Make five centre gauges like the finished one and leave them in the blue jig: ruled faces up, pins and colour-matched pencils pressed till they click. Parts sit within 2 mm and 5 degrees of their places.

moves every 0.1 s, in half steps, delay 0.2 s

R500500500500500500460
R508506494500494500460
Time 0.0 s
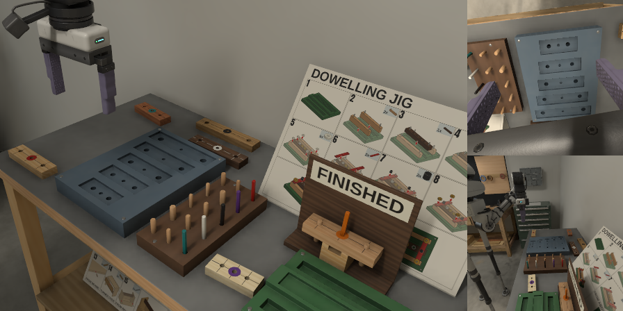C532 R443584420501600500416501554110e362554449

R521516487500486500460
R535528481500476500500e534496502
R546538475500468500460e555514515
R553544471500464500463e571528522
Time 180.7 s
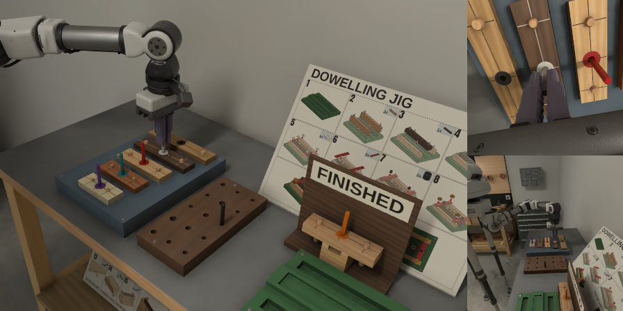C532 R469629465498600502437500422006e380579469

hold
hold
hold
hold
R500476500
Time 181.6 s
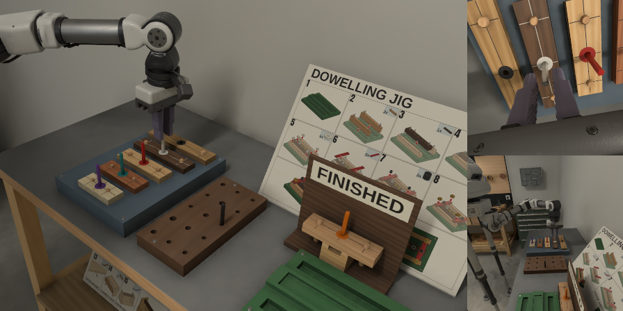C532 R470623463498600502437500422018e382575468

R546500430
R551506419499500499500
R553508415
R554508413e572504492
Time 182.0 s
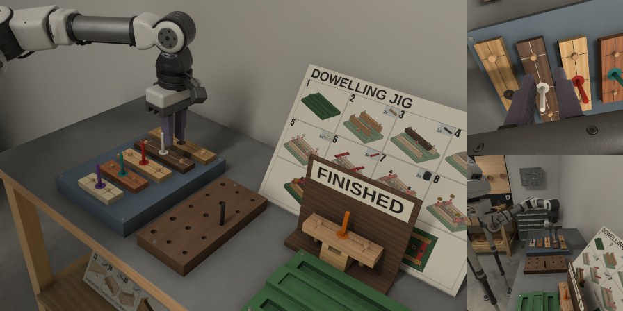C532 R479622449498600501437500422022e392573467

R556506415499500499500e576502488
R556506415
R556508415
R554508416499500499500
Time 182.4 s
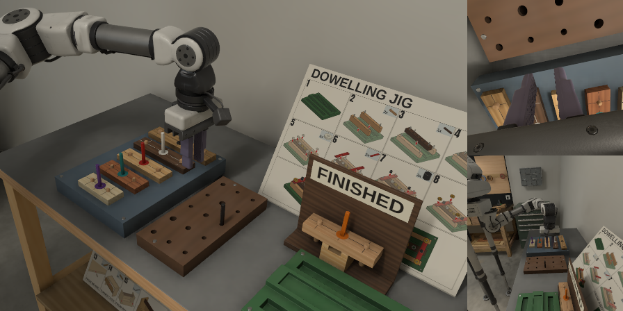C532 R491623431499600501437500422022e408573465

R550508423
R540508436
R531510452500500497500
R519506471
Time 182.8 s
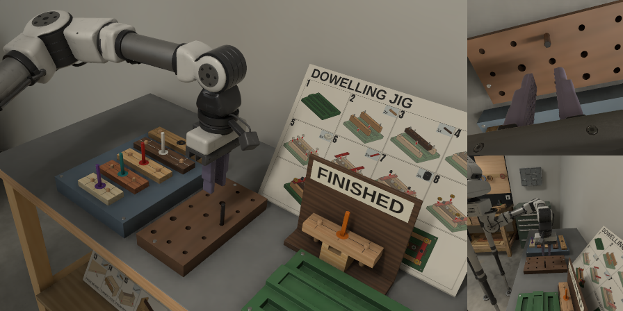C532 R501625415499600500437500422022e423572459

R508504489
hold
hold
hold
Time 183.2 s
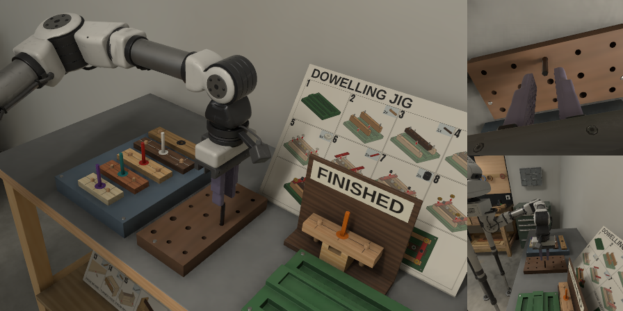C532 R504626411500600500438500422022e426572458

R500518500
R500538500
R500544500
R501534499
R500520500
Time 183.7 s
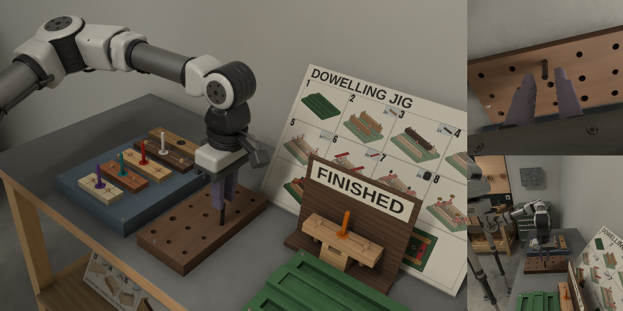C532 R504631411500600500438500422022e426575458

R500508500
hold
R500498500500500500478
hold
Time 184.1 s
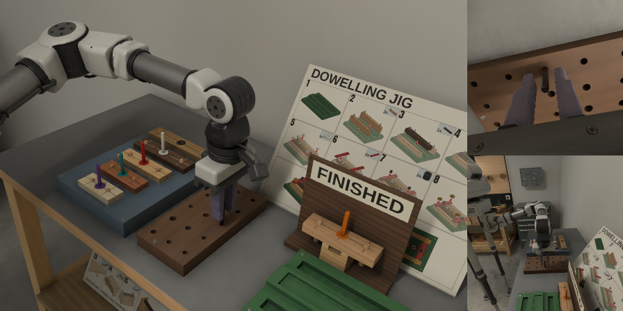C532 R504635411500600500438500422022e426576459

R500500500
hold
hold
hold
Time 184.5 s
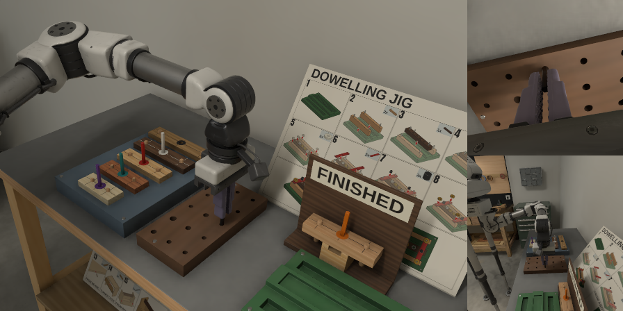C532 R504634411500600500438500422006e426576459

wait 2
R500492500
R500482500
R500468500
R499458504
R490462527
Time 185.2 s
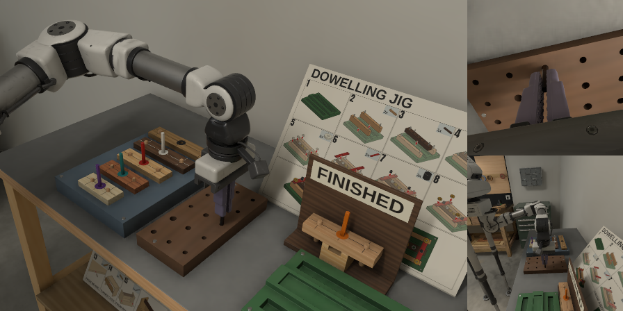C532 R504632411500600500437500422006e426575458

R479476553
R470486577497500500500
R464486591
R462486599
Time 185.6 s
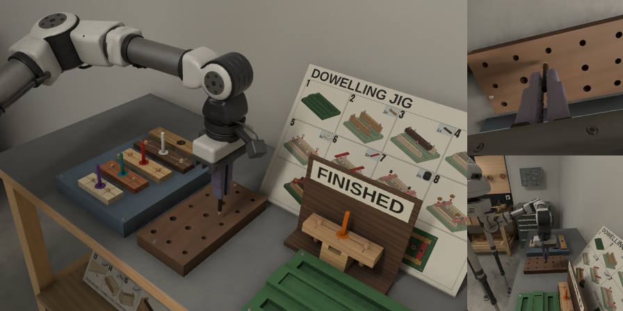C532 R501625419501600500437500422006e419573461

R459486602500500500500
R459486602
R459488602499500499500
R459488602
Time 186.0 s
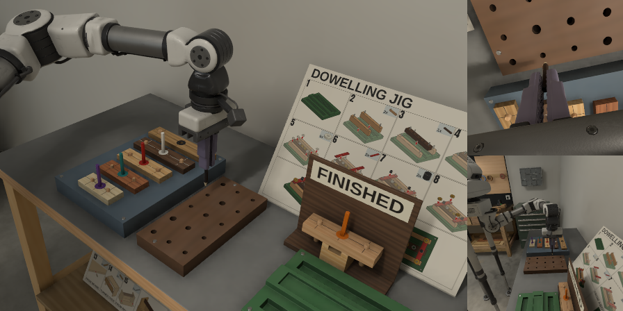C532 R493622440501600499437500422006e404574466

R459488602
R462488599500500500500
R464490594499500499500
R470502577
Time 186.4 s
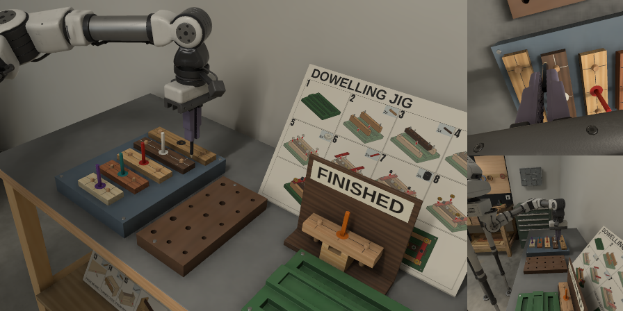C532 R484620461502600498437499422006e393575468

R478514557
R489514531
R496508510
hold
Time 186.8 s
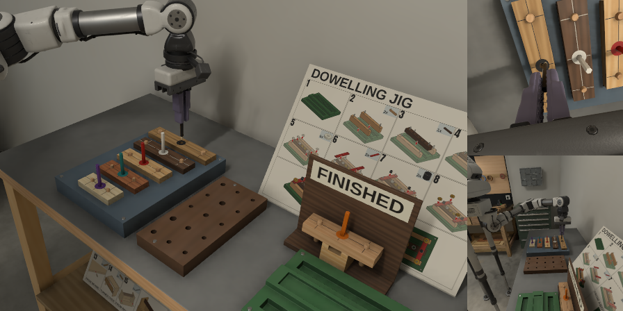C532 R478621476502600497437499422006e388577469

hold
hold
R503508500
R503514500501500499500
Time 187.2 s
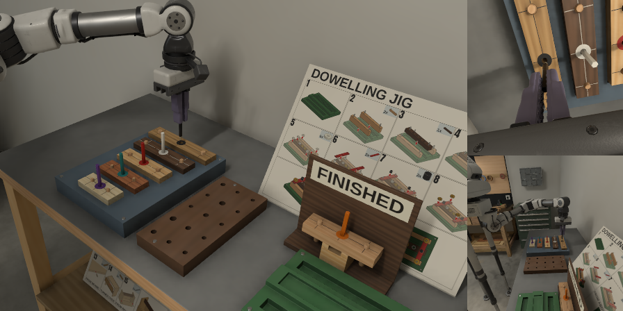C532 R478621476502600498437499422006e388577469

R503522500
R500526500
R500528500
R500528500
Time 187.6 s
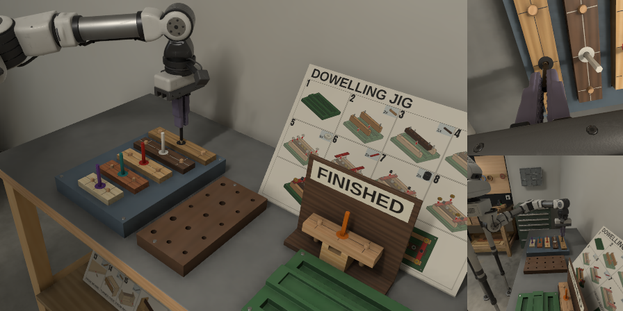C532 R478625476503600498437500422006e387579469

R500532500
R500536500
R500544500
R500548500
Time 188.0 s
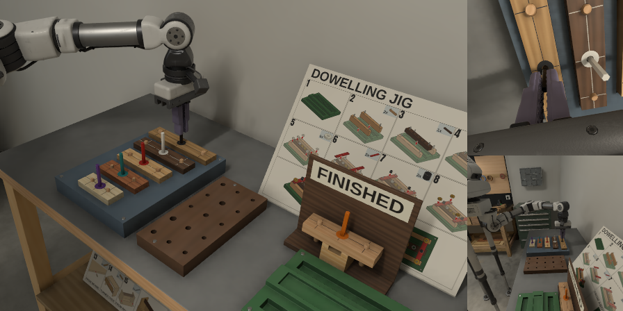C532 R478629476504600499437501422006e387581470

R499546501
hold
hold
R500524503
R500506503497500503512
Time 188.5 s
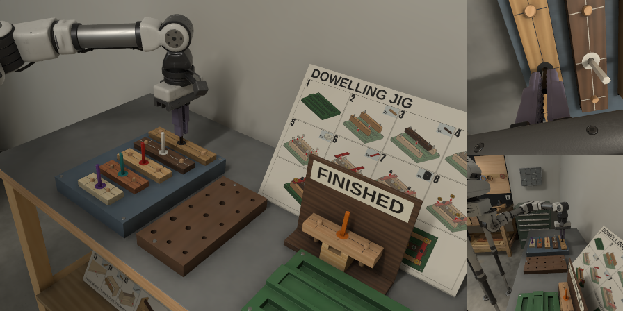C532 R478629476504600499437502422006e387582470

R499502501
R499500501
hold
hold
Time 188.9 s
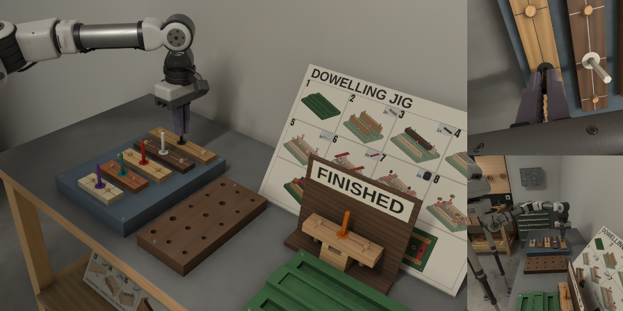C532 R478629476503600498437500422006e387581470

hold
hold
hold
R500482500
R500460500500500500540
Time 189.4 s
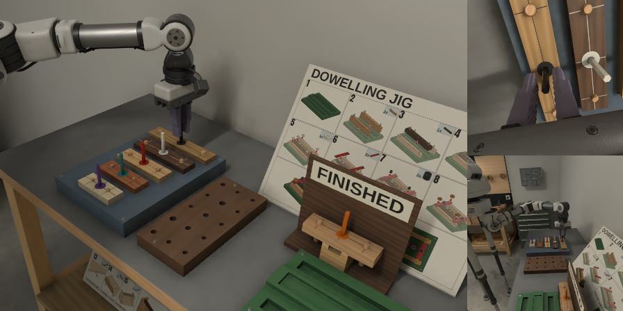C532 R478629476503600498437500422018e387581470

R500436500501500501540
R500424500500500503540
R500420500501500504540
R500424500503500503540
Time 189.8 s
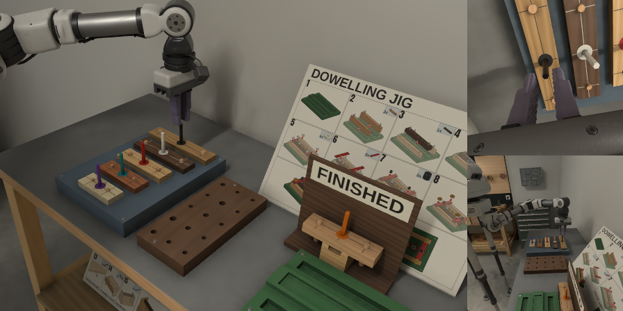C532 R478617476502600498437500422021e388575468

R499438501503500503535
R499458501
R500480500
hold
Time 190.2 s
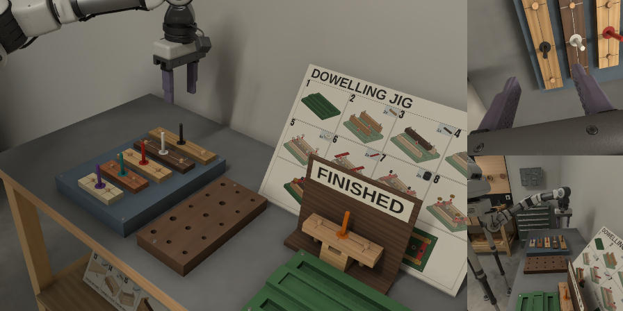C532 R478604476500600500437500422070e391568466

hold
hold
hold
hold
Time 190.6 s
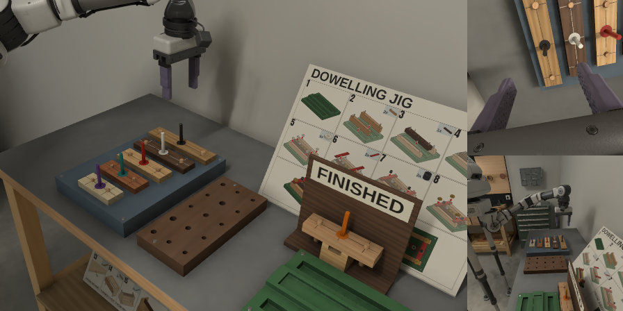C532 R478603476500600500437500422070e391568466

hold
hold
hold
hold
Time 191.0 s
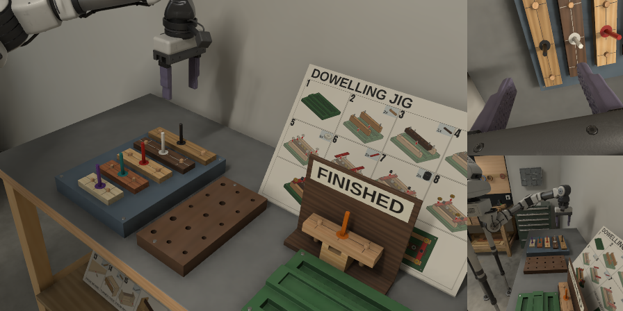C532 R478604476500600500437500422070e391568466

hold
hold
hold
hold
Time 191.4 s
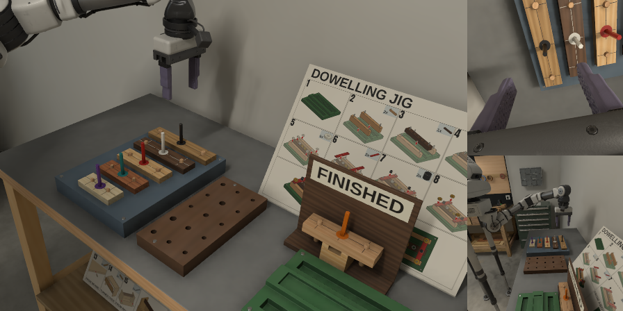C532 R478604476500600500437500422070e391568466

done
